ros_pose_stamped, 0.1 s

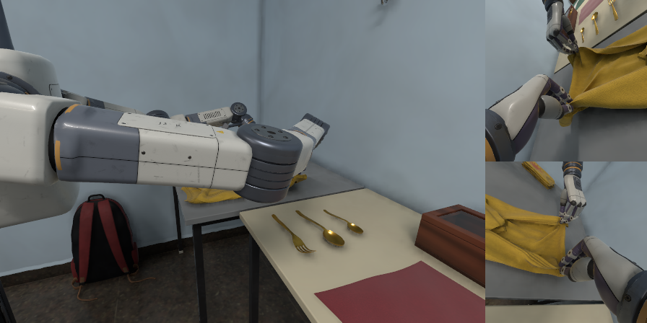R 722 -20 853, 13 17 -98, 45 87 21, 0, tips 14 39 125, 22 49 125, 4 49 126, -12 47 122, -28 49 109. L 759 169 851, 25 -15 -96, -25 95 -21, 0, tips 15 -39 126, 22 -54 127, 2 -49 127, -12 -47 122, -28 -48 109. Camera 186 -601 1142, 49 82 -31, 86 -51 0
right_pose: {position: {x: 0.7222, y: -0.0201, z: 0.8533}, orientation: {x: 0.237, y: 0.966, z: 0.098, w: 0.042}}
right_gripper: {position: 0.0000}
right_thumb: {thumb_x: 0.0140, thumb_y: 0.0392, thumb_z: 0.1249}
right_index: {index_x: 0.0220, index_y: 0.0494, index_z: 0.1254}
right_middle: {middle_x: 0.0035, middle_y: 0.0489, middle_z: 0.1262}
right_ring: {ring_x: -0.0124, ring_y: 0.0474, ring_z: 0.1219}
right_little: {little_x: -0.0278, little_y: 0.0488, little_z: 0.1093}
left_pose: {position: {x: 0.7593, y: 0.1693, z: 0.8509}, orientation: {x: -0.136, y: 0.980, z: -0.090, w: 0.113}}
left_gripper: {position: 0.0000}
left_thumb: {thumb_x: 0.0152, thumb_y: -0.0392, thumb_z: 0.1255}
left_index: {index_x: 0.0220, index_y: -0.0538, index_z: 0.1266}
left_middle: {middle_x: 0.0016, middle_y: -0.0490, middle_z: 0.1265}
left_ring: {ring_x: -0.0125, ring_y: -0.0472, ring_z: 0.1220}
left_little: {little_x: -0.0280, little_y: -0.0485, little_z: 0.1092}

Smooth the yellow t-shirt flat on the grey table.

right_pose: {position: {x: 0.7221, y: -0.0200, z: 0.8534}, orientation: {x: 0.237, y: 0.966, z: 0.098, w: 0.042}}
right_thumb: {thumb_x: 0.0189, thumb_y: 0.0719, thumb_z: 0.1089}
right_index: {index_x: 0.0188, index_y: 0.0314, index_z: 0.1167}
right_middle: {middle_x: 0.0048, middle_y: 0.0382, middle_z: 0.1201}
right_little: {little_x: -0.0277, little_y: 0.0496, little_z: 0.1093}
left_pose: {position: {x: 0.7597, y: 0.1663, z: 0.8489}, orientation: {x: -0.136, y: 0.980, z: -0.090, w: 0.113}}
left_thumb: {thumb_x: 0.0193, thumb_y: -0.0733, thumb_z: 0.1091}
left_index: {index_x: 0.0198, index_y: -0.0346, index_z: 0.1181}
left_middle: {middle_x: 0.0046, middle_y: -0.0386, middle_z: 0.1202}
left_ring: {ring_x: -0.0124, ring_y: -0.0479, ring_z: 0.1220}
left_little: {little_x: -0.0279, little_y: -0.0484, little_z: 0.1093}
